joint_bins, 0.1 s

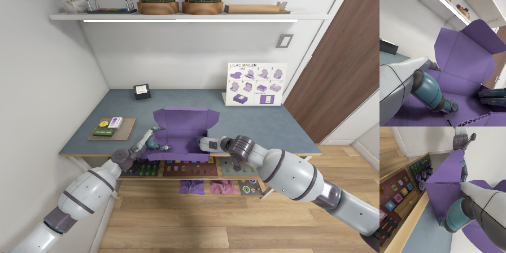R joints 50 48 -51 117 32 -36 -43, 682 -96 847, 78 -3 -62, 4 100 0, 7, tips 21 46 152, 29 73 153, 6 74 154. L joints 31 39 -28 98 128 -16 -34, 699 125 848, 23 -90 -38, -91 -6 -42, 89, tips 35 -7 155, 30 -117 154, 6 -116 155. Torso joints 481. Base. Head 0 45. Camera 195 0 1447, 71 0 -71, 0 -100 0

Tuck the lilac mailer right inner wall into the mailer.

130 129 128 130 131 125 129 12 129 127 128 128 129 128 128 128 128 128 128 128 128 128 128 128 209 128 128 128 128 128 128 128 128 128 128 128 128 128 128 128
